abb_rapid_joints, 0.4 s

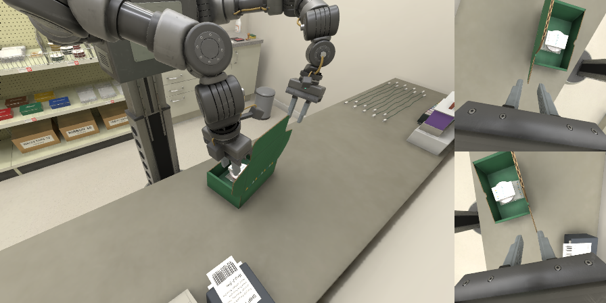R joints 108 12 -125 72 -52 32 -115, 637 -122 251, 0 22 -98, 100 3 1, 30. L joints 105 28 -112 80 -65 22 -120, 616 219 252, 2 -22 -97, -100 -10 0, 31. Torso joints 869. Camera 883 -397 630, -52 54 -66, 69 72 4
T_ROB_R: MoveAbsJ [108.5,11.8,-125.4,72.0,-52.2,32.2,-115.0], vmax, fine, tool0;
T_ROB_R: g_MoveTo 29.9;
T_ROB_L: MoveAbsJ [104.6,28.1,-112.5,79.9,-65.4,22.1,-119.6], vmax, fine, tool0;
T_ROB_L: g_MoveTo 30.5;
Set_torso [869.1];

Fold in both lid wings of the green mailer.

T_ROB_R: MoveAbsJ [107.9,9.0,-127.7,66.3,-51.6,37.0,-120.5], vmax, fine, tool0;
T_ROB_L: MoveAbsJ [104.6,28.1,-112.5,79.8,-65.3,22.1,-119.7], vmax, fine, tool0;
